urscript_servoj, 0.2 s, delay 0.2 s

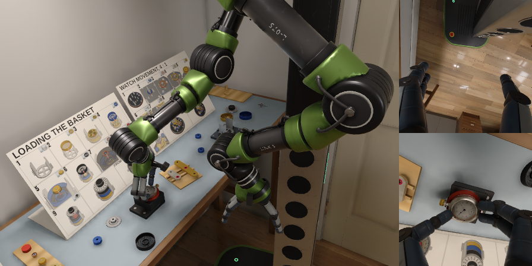R joints -64 29 45 -23 -107 -34, 328 193 904, 1 1 -100, -15 99 0, 41, tips 0 -30 129, 12 28 131, -12 28 130. L joints -11 -60 119 9 -97 11, -16 222 913, 2 -1 -100, -100 -4 -2, 126, tips 0 75 145, 12 -74 147, -12 -74 147. Torso joints 823. Base. Camera -200 902 1649, 36 -77 -53, -92 -38 -7
servoj([-1.1169, 0.5149, 0.7780, -0.3962, -1.8648, -0.6021]) # right
rq_move(173) # right
set_thumb([0.000, -0.030, 0.129]) # right
set_index([0.012, 0.028, 0.131]) # right
set_middle([-0.012, 0.028, 0.130]) # right
servoj([-0.1868, -1.0474, 2.0833, 0.1493, -1.6964, 0.1888]) # left
rq_move(0) # left
set_thumb([0.000, 0.075, 0.145]) # left
set_index([0.012, -0.074, 0.147]) # left
set_middle([-0.012, -0.074, 0.147]) # left
set_torso([0.823])
set_base([0.000, 0.000, 0.0000])

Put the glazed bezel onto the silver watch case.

servoj([-0.9894, 0.5796, 0.6631, 0.1820, -1.9149, 0.2752]) # right
rq_move(204) # right
set_thumb([0.000, -0.012, 0.121]) # right
set_index([0.012, 0.016, 0.124]) # right
set_middle([-0.012, 0.015, 0.126]) # right
servoj([-0.1925, -1.0479, 2.0848, 0.1533, -1.6970, 0.1936]) # left
set_base([0.000, 0.000, 0.0003])
